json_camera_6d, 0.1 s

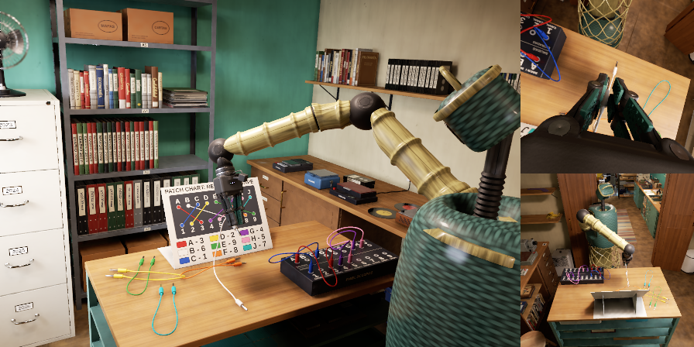R -80 151 1394, 21 97 -13, -82 11 -56, 12. Camera 1575, 5 -96 -26
{"arm": {"position": [-0.080, 0.151, 1.394], "rotation": [0.530, -0.225, -0.818, -0.821, 0.107, -0.561], "gripper": 0.012}}

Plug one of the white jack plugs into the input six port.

{"arm": {"position": [-0.086, 0.098, 1.389], "rotation": [0.547, -0.136, -0.826, -0.821, 0.109, -0.561], "gripper": 0.000}}
